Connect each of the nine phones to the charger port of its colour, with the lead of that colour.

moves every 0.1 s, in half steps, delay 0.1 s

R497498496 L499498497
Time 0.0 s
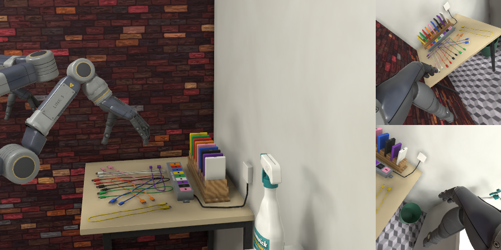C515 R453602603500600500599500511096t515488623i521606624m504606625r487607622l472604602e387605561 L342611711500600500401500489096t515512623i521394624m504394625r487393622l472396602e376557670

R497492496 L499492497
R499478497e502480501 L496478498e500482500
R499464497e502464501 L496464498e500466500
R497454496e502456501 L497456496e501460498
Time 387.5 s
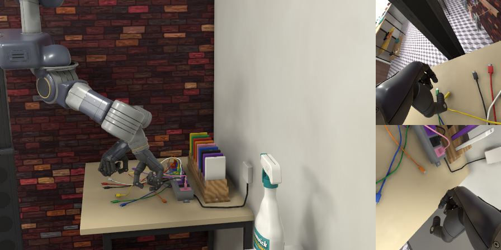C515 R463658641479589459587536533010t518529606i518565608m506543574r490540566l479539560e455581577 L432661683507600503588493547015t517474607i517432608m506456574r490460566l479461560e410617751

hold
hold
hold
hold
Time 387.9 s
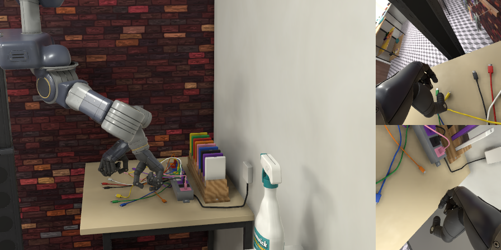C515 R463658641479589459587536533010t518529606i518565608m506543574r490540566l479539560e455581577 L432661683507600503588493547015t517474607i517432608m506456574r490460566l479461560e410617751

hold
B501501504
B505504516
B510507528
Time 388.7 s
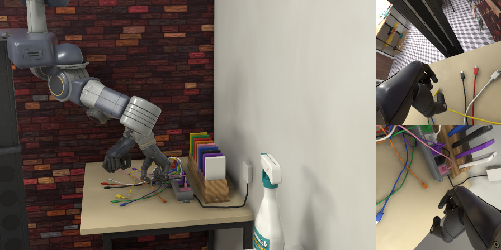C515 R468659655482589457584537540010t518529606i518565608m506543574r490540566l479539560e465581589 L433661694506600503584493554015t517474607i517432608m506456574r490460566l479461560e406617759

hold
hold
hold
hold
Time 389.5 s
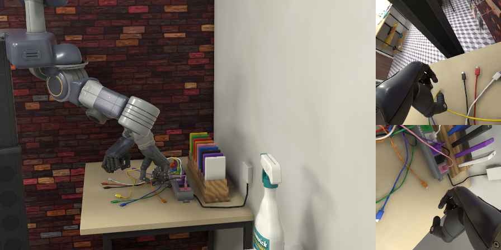C515 R468658653482589458584536540010t518529606i518565608m506543574r490540566l479539560e464581588 L433661693506600504584493554015t517474607i517432608m506456574r490460566l479461560e406617759

R497504501 L499506502
R499518502e501520503 L499520502e500518500
R499534502e502536501 L497534501e500536500
R497542501e502544501 L497540501e500544500
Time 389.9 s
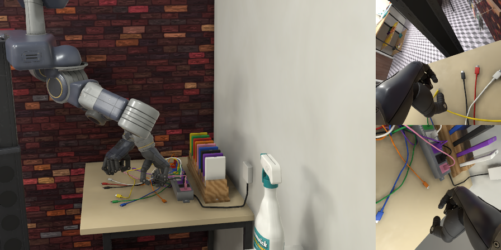C515 R468662653482589458584536540010t518529606i518565608m506543574r490540566l479539560e464583589 L433664693506600504584492554015t517474607i517432608m506456574r490460566l479461560e406618759

R497538501e502540501 L497536501e502540501
R496526500e500530500 L497526501e502530501
L497510501
hold
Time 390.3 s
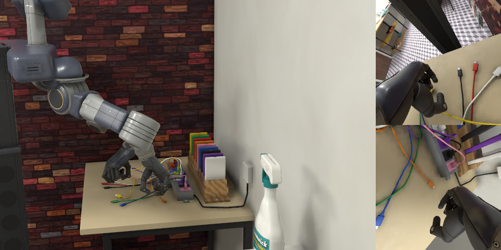C515 R467669653482589458584536540010t518529606i518565608m506543574r490540566l479539560e464591588 L433671693506600504584493554015t517474607i517432608m506456574r490460566l479461560e406627759

hold
hold
R499500502
Re496510498
Re477544489
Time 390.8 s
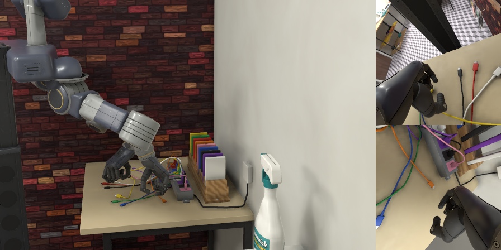C515 R467669653482589458584536540010t518529606i518565608m506543574r490540566l479539560e464591588 L433671693506600504584493554015t517474607i517432608m506456574r490460566l479461560e406627759

Re459570483
Re451578486
Re448578493
Re445578498
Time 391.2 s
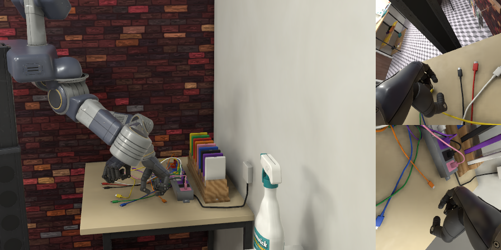C515 R468669653482589458584536540010t518529606i518565608m506543574r490540566l479539560e457604585 L433671693506600504584493554015t517474607i517432608m506456574r490460566l479461560e406627759

Re442576505
Re441572512
Re440568518
Re441566525
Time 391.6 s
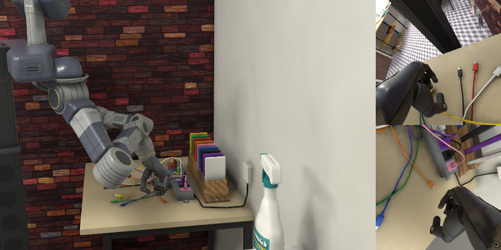C515 R468669653482589458584536540010t518529606i518565608m506543574r490540566l479539560e444620586 L433671693506600504584493554015t517474607i517432608m506456574r490460566l479461560e406627759

Re441562530
Re441558536
Re439552540
Re441548545
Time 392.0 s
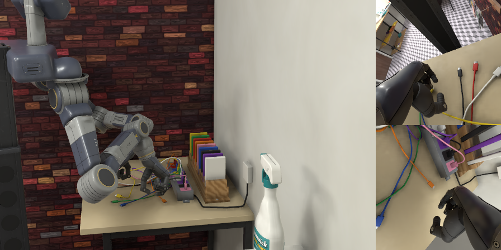C515 R468669653482589458584536540010t518529606i518565608m506543574r490540566l479539560e431633592 L433671693506600504584493554015t517474607i517432608m506456574r490460566l479461560e406627759

Re456534537
hold
hold
hold
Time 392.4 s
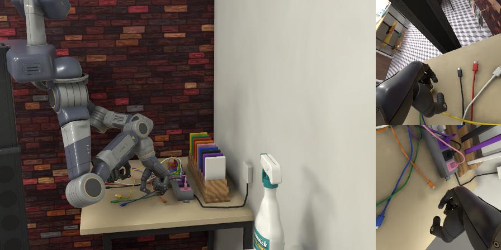C515 R468668653482589458584536540010t518529606i518565608m506543574r490540566l479539560e422641599 L433671693506600504584493554015t517474607i517432608m506456574r490460566l479461560e406627759

Rt500499503i499501503
Rt500491511i497512512
Rt501477518i497527517
Rt499468515i497535511
Rt500471507i501524504
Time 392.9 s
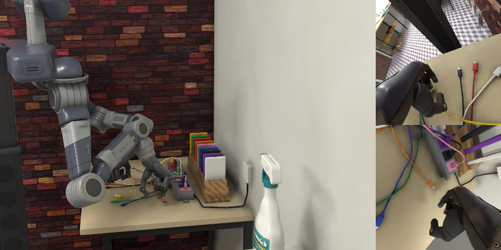C515 R468669653482589458584536540025t518520617i515578621m506543574r490540566l479539560e422640599 L433671693506600504584493554015t517474607i517432608m506456574r490460566l479461560e406627759

Rt498480500
Rt497490498i501505499
hold
hold
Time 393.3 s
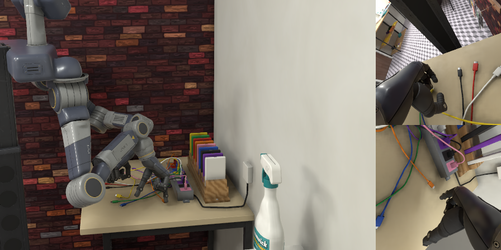C515 R468669653482589458584536540069t516489623i515604624m506543574r490540566l479539560e422640599 L433671693506600504584493554015t517474607i517432608m506456574r490460566l479461560e406627759

R496494503502496501500t500510501i500487501 L497496501505494503500t500499500i500501500
R497488507503490499500t500511501i500483501 L495494502511486505500t500496499i500504499m500500499r500500499l500500499
R498482514507478499500t500512501i500485501 L492496503523470509500t500499500i500501500m500500501r500500499l500501500
R494480522510466498500t500512500i500488500 L491498505532456513500t500496499i500504499m500500499l500500499
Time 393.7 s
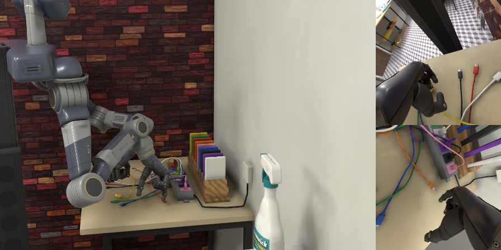C515 R467667654485590458582535545054t515498624i515590625m506543574r490540566l479539560e422640599 L432670693503599510580491559012t517472606i517434607m506456573r490460566l479461559e406627758

R493478523512462499500t500512500i500487500 L491500505534450512500t500501500i500501500m500500501l500500501
R494478526512462499500t500512500i500488500 L491502505536450508500t500497499i500504499m500500499r500500499l500500499
R494478526510462498500t500511500i500488500 L489502504534450503500t500501500i500501500m500500501r500500501l500500501
R493478528510462498500t500510500i500488500 L492502503533448500500t500497499i500504499m500500499r500500499l500500499e500500500
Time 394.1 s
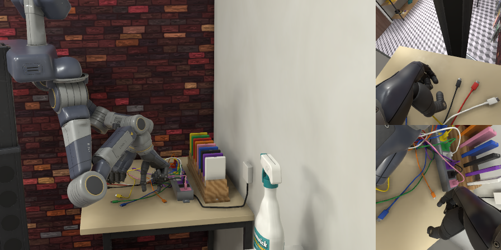C515 R467663660497593463566530569033t515512625i515576625m506543574r490540566l479539560e424638595 L430671695487593534555478581009t517470606i518436607m506456573r490460565l479461559e408627756

R493478528510464498500t500509500i500489500 L492502503533448496500t500501501i500499501m500500501r500500501l500500501
R493478528511464496500t500509500i500495500 L492502503530448492500i500498501
R493478528511462496500t500510500i500497500 L490500502528448487500
R493478528511462496500t500503499i500495499 L490498502530448483500
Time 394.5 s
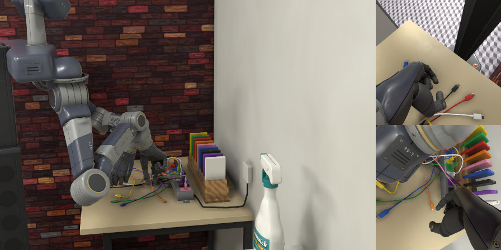C515 R467658666508595471544523587016t515523625i515566626m506543574r490540566l479539560e427636593 L428671696474584547520457588010t517471606i518435608m506457574r490460566l478461560e407628756

R493480528511464496500t500502500i500499500 L491498500527450480500
R493480528510464494500t500502499i500498499 L494498499526452477500
R493480528510464494500t501508498i501494498m500500499r500500499l500501499 L494496499524452474500e498502499
R493478528512464494500t500501500i500499500m500501500r500500501l499500500 L493494497523454471500
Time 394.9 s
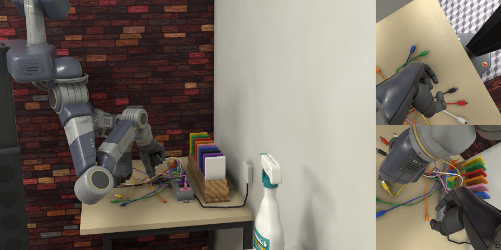C515 R466654673519597482519515597011t515527624i516563625m506543574r490540566l479539560e430633591 L427670696468578553480439577010t517471606i518435608m506456574r490460566l478461560e405629756

R493480528512464493500t500504499i500496499m500500499r500500499l500500499 L495492496522454468500
R494480526512464493500t500507498i501493498m500500497r500500497l500500497 L494494495523456467500
R492480525512464493500t500499500i500501500m500500501r500501500l501500500 L495494493522456464500
R494480526512464493500t500502500i500499500m501500500r500501500l501500500 L497492492520458463500
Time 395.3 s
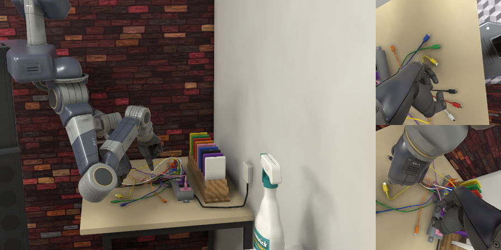C515 R465649679526596496492506600001t516534622i517556623m506543572r490540564l479539557e433631590 L426669696468577555442438553010t517471606i518435608m506456574r490460566l478461560e405630754

R494480526512464493500t499495502i498508502m500500502r500500502l500500502 L497492492519460465500
R493480528512464493500m500500501 L497492492516460466500e524492469
R493480528512464493500 L498494490513462468500e557456478
R494482526512464493500 L500494491512462470500e584420478
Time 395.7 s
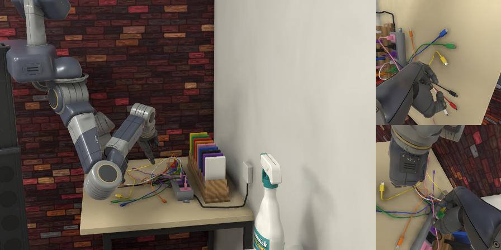C515 R465645685531594513465498594008t515530624i515563625m506543574r490540566l479539559e437629590 L426667693472578556415452524010t517471606i518435608m506456574r490460566l478461560e408630747

R494482526514464493500 L502494492510460469500e586406468
R494482526515464492500 L503492490508458469500e574408456
R494480526513464491500 L503492490504456469500e558416448
R494480526513464491500 L501492489500454467500e542428445
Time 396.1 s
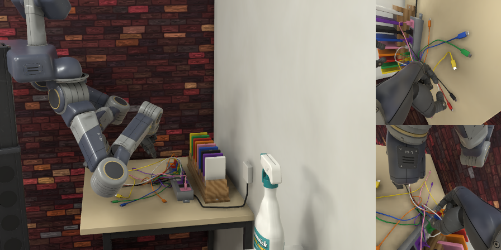C515 R464641692530590531441492580009t515529624i515564625m506543574r490540566l479539559e441627591 L427666691474580554404473494011t517471606i518435608m506456574r490460566l478461560e425612740

R494482526515464492500 L501494489498454468500e529444449
R494482526515464492500 L503494490493452468500e519456456
R494482526512466493500 L503496488490452466500e512468466
R494482526512466493500 L503498488486452464500e507478472
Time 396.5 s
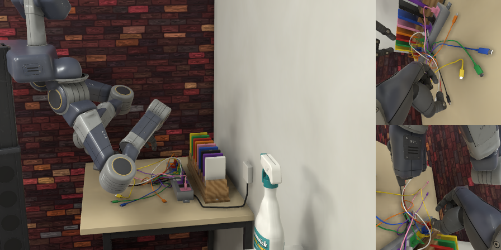C515 R463637698525584548421489560009t515529624i515564625m506543574r490540566l479539559e447626595 L428665689477588542408495461011t517471606i518435608m506456574r490460566l478461560e432599729

R494484526515464492500 L503502490481454465500e507474477
R495484524515464492500 L501506489477454465500e509466482
R496484522515464492500 L502514492473456465500e507468486
R497486521515466492500 L501522494471460464500e502494496
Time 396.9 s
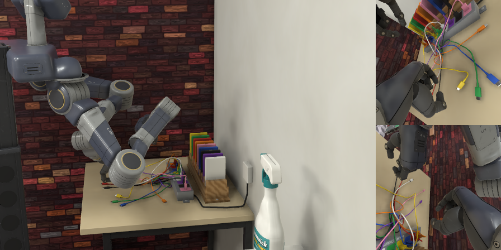C515 R462633704514577562407489536009t515529624i515564625m506543574r490540566l479539559e453624600 L429667685491597523428509431011t517471606i518435608m506456574r490460566l478461560e434593724

R497490516512472494500 L498530495477472474500e496516503
R497492510508482497500 L497532496485484484500
R496496505505490498500 L498520499493494492500
hold
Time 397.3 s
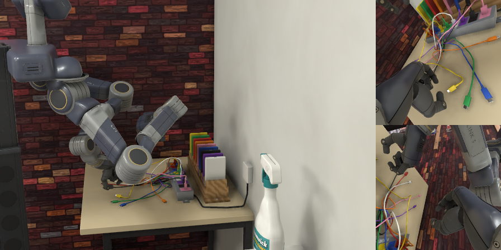C515 R462631707505572570402490518009t515529624i515564625m506543574r490540566l479539559e457622605 L430673684505600508443509418011t517471606i518435608m506456574r490460566l478461560e433595723

R497500501
hold
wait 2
L506522496500496500500
L513540491500492500500
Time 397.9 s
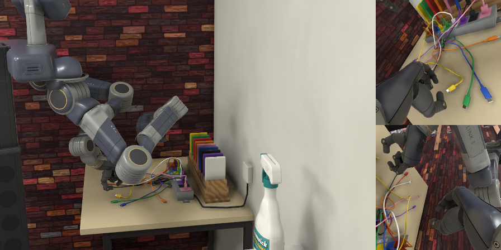C515 R462631707505571570402490517009t515529624i515564625m506543574r490540566l479539559e457622605 L430673684505600507443509418011t517471606i518435608m506456574r490460566l478461560e433595723

L512538493
L507524495
L501516498
L497512501e500500496
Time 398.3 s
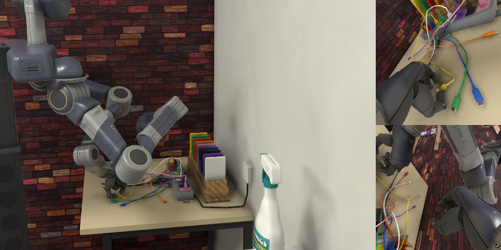C515 R462631707505571570402490517009t515529624i515564625m506543574r490540566l479539559e457622605 L433681682504600508446509416011t517471606i518435608m506456574r490460566l478461560e432600721

hold
hold
L499502502
Lt500501501
hold
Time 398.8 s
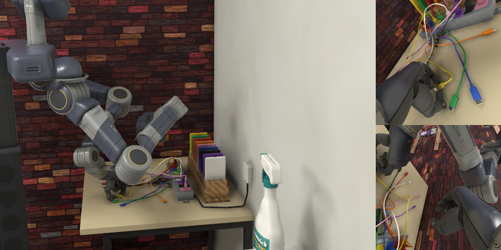C515 R462631707505571570402490517009t515529624i515564625m506543574r490540566l479539559e458622605 L433682682504600507446509416010t517470606i518435608m506456574r490460566l478461560e432600720

Lt501502501e491526514
Le483552527
Lt501502502e476560531
L497502501e471560528
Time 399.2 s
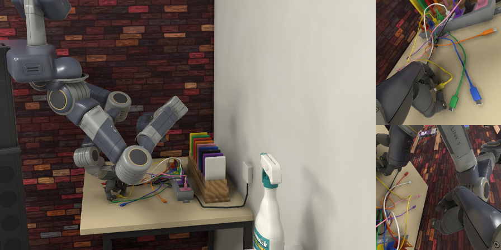C515 R462631707505571570402490517009t515529624i515564625m506543574r490540566l479539559e458622605 L433682682504600507446509416011t517471605i518435608m506456574r490460566l478461560e430605723

Le468558525
Le475542515
hold
hold
